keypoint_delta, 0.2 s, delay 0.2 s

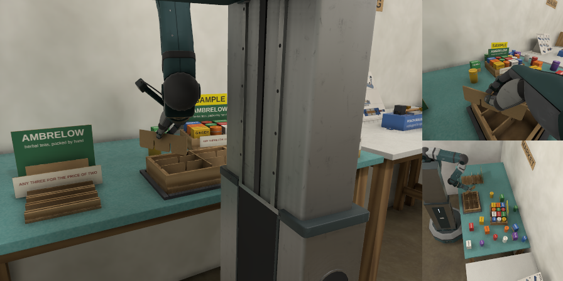R -133 188 797, -55 75 38, 45 -12 88, 0, tips 16 41 123, 22 56 125, 4 55 124. Base. Camera 322, 0 25 97, 100 0 0

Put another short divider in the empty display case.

R501500500t500505498i500496498m500497499 B569492359
